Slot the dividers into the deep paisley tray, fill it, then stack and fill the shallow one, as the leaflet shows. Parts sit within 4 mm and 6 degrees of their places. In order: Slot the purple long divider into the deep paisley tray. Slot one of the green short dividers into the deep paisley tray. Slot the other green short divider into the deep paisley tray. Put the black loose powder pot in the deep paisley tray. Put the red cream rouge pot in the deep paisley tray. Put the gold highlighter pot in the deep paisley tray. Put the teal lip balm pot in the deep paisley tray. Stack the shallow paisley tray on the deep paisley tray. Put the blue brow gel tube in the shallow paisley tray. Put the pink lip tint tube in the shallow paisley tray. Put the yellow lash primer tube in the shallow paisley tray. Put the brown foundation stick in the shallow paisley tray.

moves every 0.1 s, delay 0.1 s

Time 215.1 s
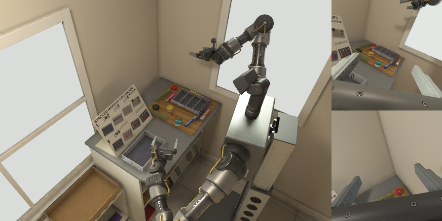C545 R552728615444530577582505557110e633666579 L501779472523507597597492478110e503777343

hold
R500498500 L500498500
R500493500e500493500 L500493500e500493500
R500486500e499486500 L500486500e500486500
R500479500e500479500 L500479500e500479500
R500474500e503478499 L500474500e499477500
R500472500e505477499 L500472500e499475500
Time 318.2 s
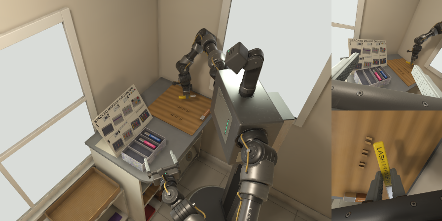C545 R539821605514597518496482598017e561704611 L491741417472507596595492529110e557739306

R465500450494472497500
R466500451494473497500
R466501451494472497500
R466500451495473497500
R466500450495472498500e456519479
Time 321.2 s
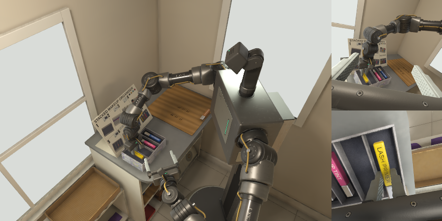C545 R452823480499600500443500418017e481723524 L491741417472507596595492529110e557740306

R500515499e500504491
R500519499e501506490
R500517500e501506492
R501514500e501505494
R500509500500500500510
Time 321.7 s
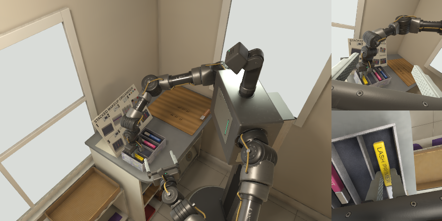C545 R452830480500600500443500418017e481725521 L491742417472507596595492529110e557740306

R500504500500500500506
hold
hold
hold
hold
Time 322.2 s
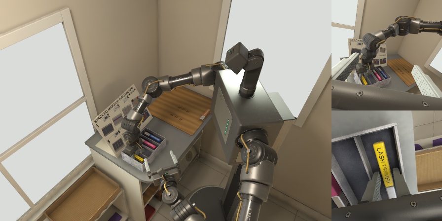C545 R452832480500600500443500418027e481726519 L491741417472507596595492529110e557740306

hold
hold
hold
hold
R500490500
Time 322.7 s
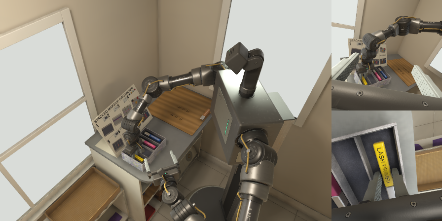C545 R452832480500600500443500418023e481726519 L491741417472507596595492529110e557740306

R502479502500501500500
R510470509500504500500
R523473519500508500519
R535481529500513500500
R543492536500516500500
